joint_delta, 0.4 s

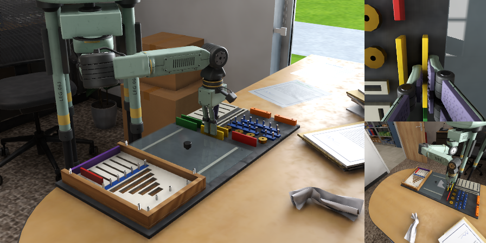R joints 5 104 -87 117 -76 86 74, 469 353 43, 0 0 -100, 62 -79 0, 5. Torso joints 529. Base. Camera 1732 -3 668, -89 18 -42, 21 98 -1

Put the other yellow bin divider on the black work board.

R501500500502499499501514 B500500500
